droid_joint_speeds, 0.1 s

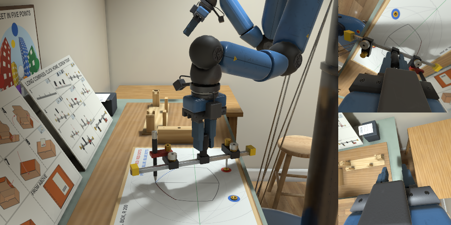R joints 9 -1 144 6 -107 -6, 458 -257 320, 59 0 -80, 0 -100 0, 40. L joints 42 20 86 0 -106 80, 434 528 130, 0 -1 -100, 85 53 -1, 23. Torso joints 825. Base. Camera 495 1310 475, 3 -95 -32, -100 -3 -1

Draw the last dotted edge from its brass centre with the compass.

[0.01, -0.01, 0.01, 0.01, 0.00, -0.01, 0.58, 0.01, -0.08, 0.16, 0.00, 0.02, -0.02, 1.00, 0.000, 0.000, 0.000, 0.00]
